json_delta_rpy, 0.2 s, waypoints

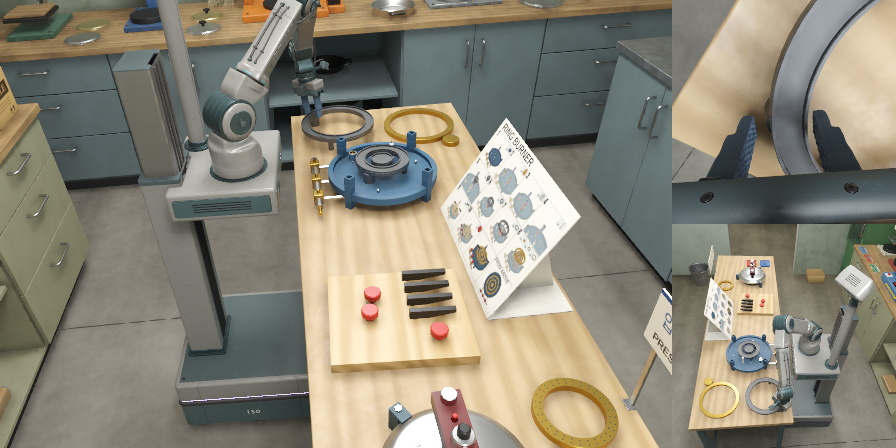R 278 423 45, 11 -11 -99, 70 -69 15, 47. Base. Camera 313 -1391 922, 1 80 -60, 100 -5 -5

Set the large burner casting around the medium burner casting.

{"arm": {"position": {"x": 1.9, "y": -2.4, "z": -20.6}, "rotation": {"roll": 0.1, "pitch": 0.0, "yaw": 0.0}}, "base": {"forward": 0.1, "left": 0.0, "turn_left": 0.0}}
